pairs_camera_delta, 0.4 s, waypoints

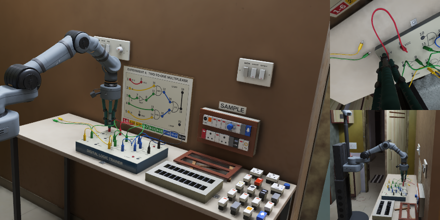R -279 71 1792, -7 96 28, 94 16 -29, 22. Base. Camera 682, 7 -96 -28

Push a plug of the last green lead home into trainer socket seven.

position x=-1 y=-10 z=-1 grip=+1 | base forward=+0 left=+0 turn_left=+0.0
